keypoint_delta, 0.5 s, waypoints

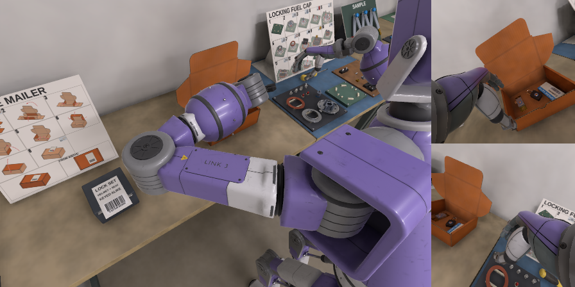R 351 509 789, -30 95 -5, -66 -17 74, 39, tips 15 20 124, 21 73 125, 4 75 125, -13 73 122. L 40 521 588, -5 98 19, 58 19 -80, 82, tips 15 2 125, 21 -95 126, 4 -95 125, -13 -95 122. Base. Camera 1520, 3 77 64, 100 -3 0

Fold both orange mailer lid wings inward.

R385472582474480460491495453t500506500i500495500m500496500r500500500 L433476507525492527529506493t500492500i500508500m500508500r500508500 B500500500
